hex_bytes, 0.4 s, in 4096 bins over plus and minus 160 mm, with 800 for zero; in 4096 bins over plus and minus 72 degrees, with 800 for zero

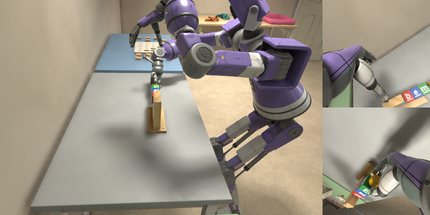R -13 544 1079, 7 0 -100, -8 100 -1, 38, tips 14 20 124, 24 74 125, 6 73 125, -10 40 66. L -49 274 930, 0 100 0, 100 0 6, 96, tips 15 12 123, 21 -106 124, 4 -106 125, -13 -107 122. Base. Camera 655, 2 53 85, 100 -4 0

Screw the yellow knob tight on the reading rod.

7F97FE8078037F73599E480C81B8008008008008007F2801800800800800800800800800800000800800800800800800800800800800800800800800800
